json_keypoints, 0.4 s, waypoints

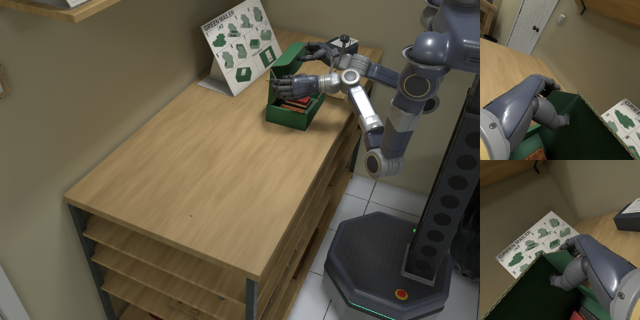R 529 -148 1000, 93 29 -24, 32 -94 11, 47, tips 15 16 124, 21 78 125, 4 77 125, -12 79 122, -28 80 109. L 528 73 1000, 93 -27 -24, -30 -95 -10, 46, tips 15 -17 124, 22 -78 125, 4 -77 125, -13 -79 122, -28 -81 109. Base. Camera 68 1361 1762, 33 -70 -64, -90 -43 0
{"right": {"points": [418.0, -182.3, 1029.0, 518.4, -116.3, 996.2, 539.8, -178.9, 1003.5], "thumb": [15.1, 16.2, 124.1], "index": [21.0, 78.3, 125.4], "middle": [4.2, 77.2, 125.0], "ring": [-12.5, 78.5, 121.7], "little": [-27.7, 80.5, 108.9]}, "left": {"points": [415.7, 105.4, 1028.6, 517.7, 42.0, 996.2, 537.5, 104.7, 1002.9], "thumb": [15.2, -16.5, 124.4], "index": [21.5, -77.9, 125.3], "middle": [3.5, -77.2, 125.3], "ring": [-12.6, -78.8, 121.6], "little": [-27.9, -80.5, 109.3]}, "base": [0.0, 0.0, 0.000]}

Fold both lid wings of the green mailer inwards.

{"right": {"points": [411.9, -176.8, 1032.0, 496.0, -93.5, 993.7, 529.7, -149.5, 1002.6], "thumb": [14.5, 16.5, 124.1], "index": [21.0, 76.9, 125.4], "middle": [4.2, 76.5, 124.9], "ring": [-12.5, 77.5, 121.6], "little": [-27.6, 80.1, 109.4]}, "left": {"points": [409.3, 99.4, 1031.0, 495.9, 18.3, 993.7, 527.7, 74.8, 1002.1], "thumb": [14.8, -17.0, 124.5], "index": [21.1, -75.9, 125.4], "middle": [4.5, -77.2, 125.4], "ring": [-12.5, -77.7, 121.5], "little": [-27.6, -79.9, 109.3]}, "base": [-0.1, 0.2, 0.000]}
